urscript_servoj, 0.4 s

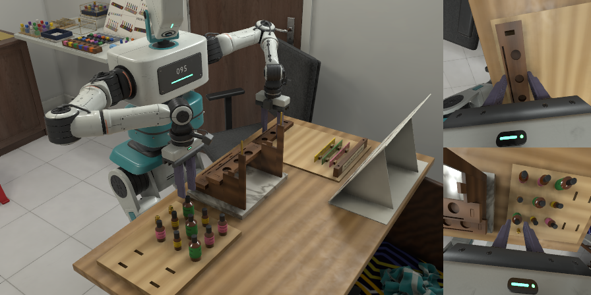R joints 101 58 -97 117 -84 89 -126, 399 -248 120, 0 0 -100, 8 -100 0, 34. L joints 112 88 -128 137 78 -78 144, 283 341 22, 0 0 -100, 100 8 0, 56. Torso joints 344. Base. Camera 1242 -1005 922, -58 64 -51, 75 66 -3
servoj([1.7677, 1.0165, -1.7014, 2.0498, -1.4610, 1.5554, -2.1960]) # right
rq_move(186) # right
servoj([1.9474, 1.5425, -2.2394, 2.3890, 1.3592, -1.3654, 2.5162]) # left
rq_move(144) # left
set_torso([0.344])
set_base([0.000, 0.000, 0.0000])

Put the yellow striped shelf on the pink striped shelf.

servoj([1.7662, 1.0164, -1.7024, 2.0486, -1.4625, 1.5540, -2.1973]) # right
servoj([1.9599, 1.4240, -2.0793, 2.4055, 1.5141, -1.4482, 2.6219]) # left
rq_move(164) # left
set_base([0.000, 0.000, 0.0002])
